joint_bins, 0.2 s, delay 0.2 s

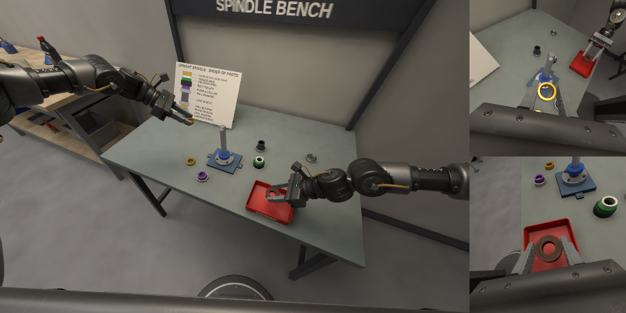R joints 79 51 -110 124 -21 -15 -106, 450 -125 80, 25 69 -68, 94 -34 0, 50. L joints 107 39 -120 76 -25 47 -110, 652 200 253, 7 -76 -64, -100 -8 0, 35. Torso joints 750. Camera 130 3 624, 67 3 -74, 4 -100 0

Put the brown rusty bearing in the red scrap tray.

117 126 127 120 136 128 117 92 128 128 128 128 128 128 128 56 128
